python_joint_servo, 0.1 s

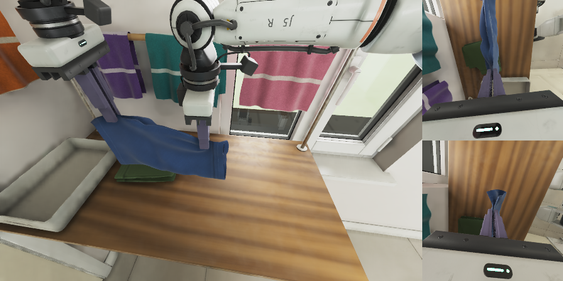R joints 117 8 -101 84 -69 85 -12, 460 17 185, 10 -1 -99, -99 7 -10, 5. L joints 126 45 -104 94 -67 97 -46, 475 235 260, 10 -1 -100, -99 7 -10, 5. Torso joints 272. Base. Head 0 42. Camera 154 0 468, 74 0 -67, 0 -100 0
right.servo_j([2.035, 0.131, -1.760, 1.463, -1.198, 1.487, -0.218])
right.gripper.move(0.005)
left.servo_j([2.206, 0.780, -1.807, 1.632, -1.176, 1.687, -0.810])
left.gripper.move(0.005)
torso.move(0.272)
base.move(0.000, 0.000, 0.000)
head.move(0.000, 0.734)

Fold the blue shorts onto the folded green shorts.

right.servo_j([2.044, 0.128, -1.776, 1.473, -1.163, 1.477, -0.224])
right.gripper.move(0.000)
left.servo_j([2.228, 0.791, -1.837, 1.658, -1.151, 1.680, -0.805])
left.gripper.move(0.007)
torso.move(0.271)
head.move(-0.002, 0.733)
